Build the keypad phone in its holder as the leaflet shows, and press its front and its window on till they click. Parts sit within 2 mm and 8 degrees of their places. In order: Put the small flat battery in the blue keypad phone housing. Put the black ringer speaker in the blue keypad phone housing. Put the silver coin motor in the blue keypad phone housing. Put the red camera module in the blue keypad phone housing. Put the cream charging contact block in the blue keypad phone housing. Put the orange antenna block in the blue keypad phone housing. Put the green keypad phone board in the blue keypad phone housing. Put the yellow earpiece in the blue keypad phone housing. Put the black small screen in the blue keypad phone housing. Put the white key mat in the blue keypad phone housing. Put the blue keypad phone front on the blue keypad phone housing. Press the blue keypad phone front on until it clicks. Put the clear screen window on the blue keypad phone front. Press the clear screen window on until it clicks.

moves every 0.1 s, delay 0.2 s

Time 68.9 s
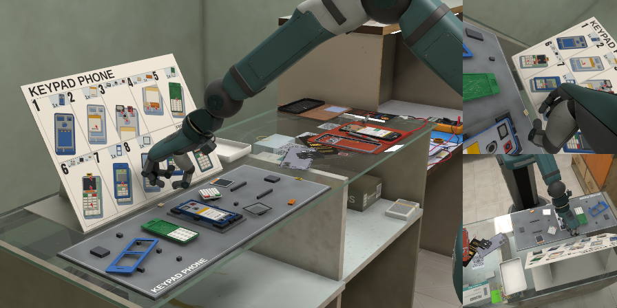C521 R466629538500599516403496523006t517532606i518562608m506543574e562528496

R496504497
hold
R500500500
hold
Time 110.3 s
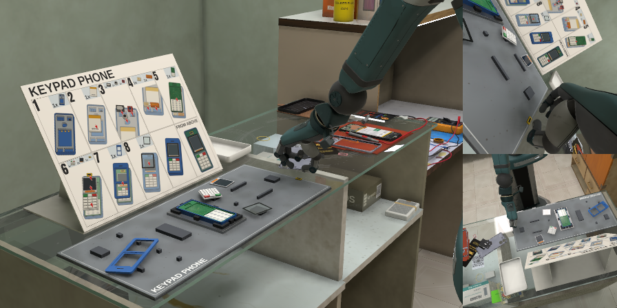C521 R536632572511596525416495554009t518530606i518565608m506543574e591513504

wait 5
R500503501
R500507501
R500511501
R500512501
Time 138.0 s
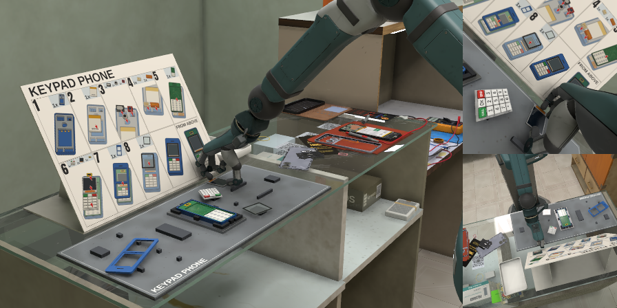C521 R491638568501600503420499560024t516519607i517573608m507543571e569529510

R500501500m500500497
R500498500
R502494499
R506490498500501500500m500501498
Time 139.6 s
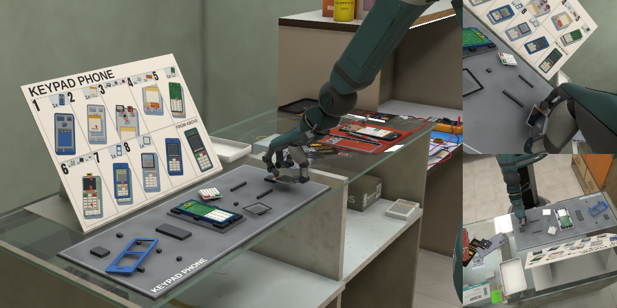C521 R529633559501600503429498570025t516519607i516573608m507544565e589512500

R508511500
R503510501
R501506500501497498500
R500502500504491495500
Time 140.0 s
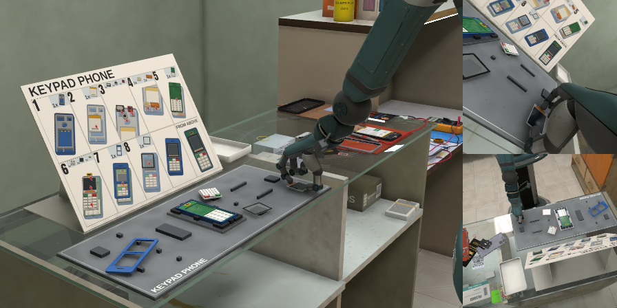C521 R535637557501600503430498572025t516519607i516573608m507544565e591512501

R499501499508486493500
R499501499511482492500
R499501499513480491500
R499501499515478491500
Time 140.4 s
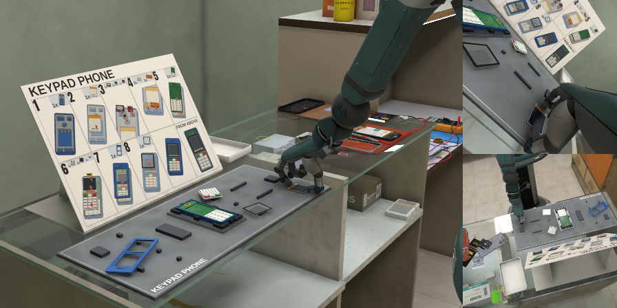C521 R535638558507599512421498561024t517519607i516573608m507544565e590513501

R499501498517478492500
R499501497518479493500
R500501497519481494500
R500501498518483495500t498503499i501495498
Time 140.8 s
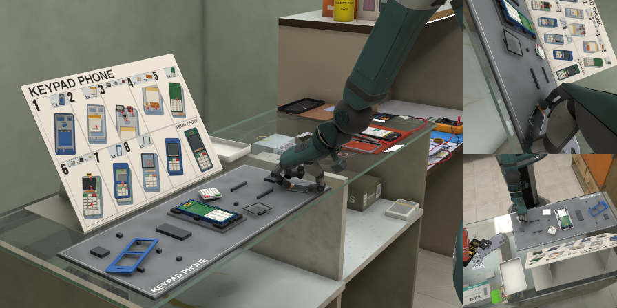C521 R535638558511592537406498533024t517519607i516573608m507544565e589513501

R500501499514488497500
hold
Rt500502499i501496499
R500500500500500500500t500501499m500500501
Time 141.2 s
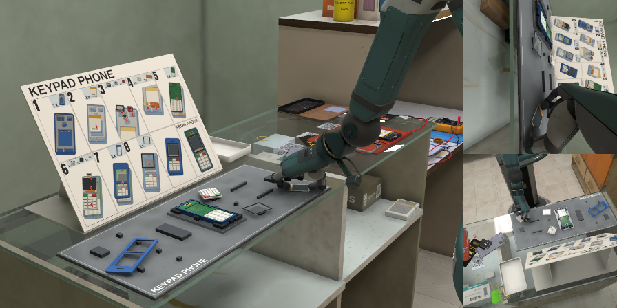C521 R535638558506581558401499513024t515520607i517573608m507544565e587513501

Rm500500502
Ri500498500m500500501
Rt499500500i499500500m500500499
Rt500498500i500502500
Rt498496501i500504500
Rt500497500
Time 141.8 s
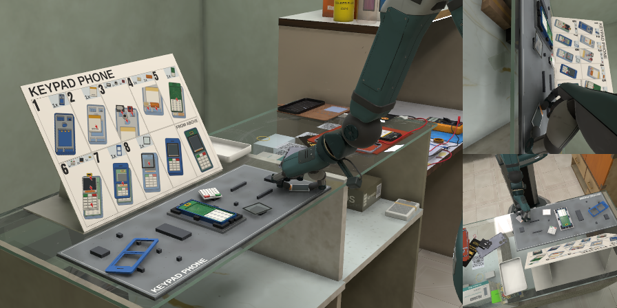C521 R535638558506581559401498513024t515520606i516573608m507544566e587513501

hold
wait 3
R500499500i499501500
R500498500
R500496500m500500502
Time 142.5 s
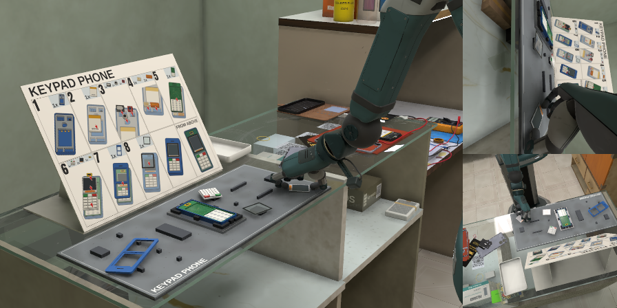C521 R535638558506581559401498513029t515516607i516576608m507544565e587513501

R500493500t501500500m500499505
R500490500499502501500m500499507
R500490500496505504500m500500506
R501492501493510508500m500500504
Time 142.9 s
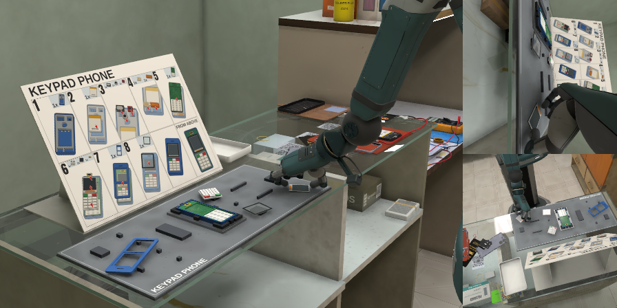C521 R535636558506581558401498513029t515516607i516577608m507544567e588513500

R502495502489515511500
R503497502486519515500
R503498502485521517500m500500501
R504499501484522518500
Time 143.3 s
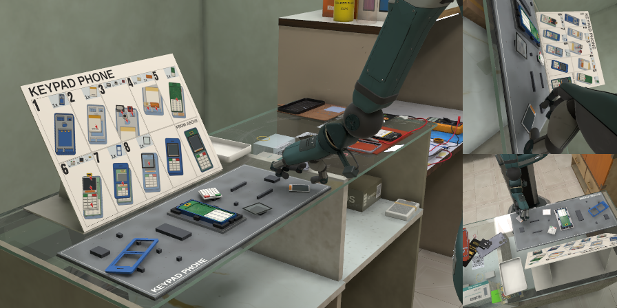C521 R535633558505585552403492523029t516516607i516577608m507543573e591511498

R504499502484522518500
R504499502485522518500
R505500502485522518500
R505500501484522518500
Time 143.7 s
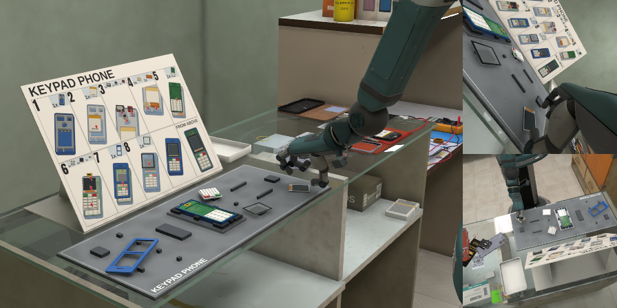C521 R536633558496595531419479554029t516516607i516577608m507543574e592511498

R505500501485522519500
R505501501485522519500
R505501501485521519500
R505501500485521519500
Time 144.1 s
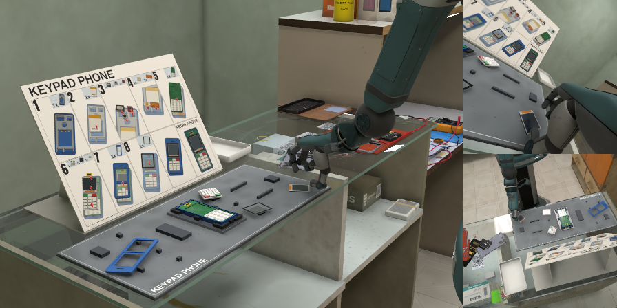C521 R537633558474596512451476584029t516516607i516577608m507543574e593511499

R506501500486520518500
R505502500487518516500
R504502500490514513500
R503502500494509509500
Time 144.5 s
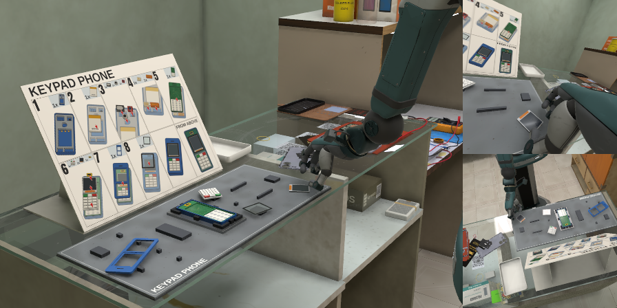C521 R538633557454589504480485597029t516516607i516577608m507543574e593511501

R501501500497505505500
hold
hold
hold
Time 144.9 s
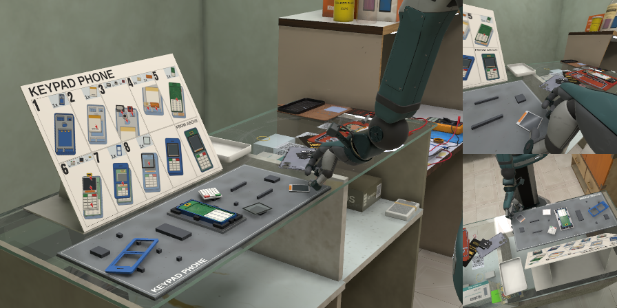C521 R539633557440580503500496600029t516516607i516577608m507543574e593512502

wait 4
R499500500t500501500i500498499
R496500500t501504500i501496499m500500498
R492502501499500501500t500501500i500499500m499500500
R490505501499500501500t500503499i500497499m500500498
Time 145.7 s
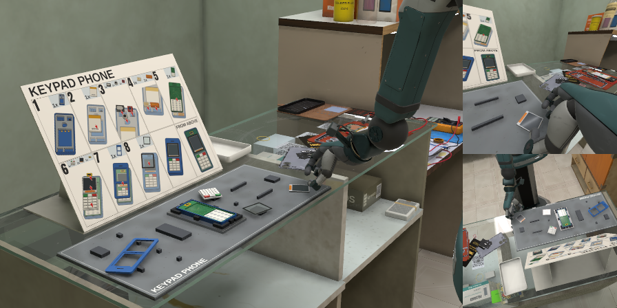C521 R539633557439580502500497600028t516517607i516576607m507543574e593512502

R492509501499499501500t500500499i500501501m500500501
R494511500
R497510500t500499500
R499508500
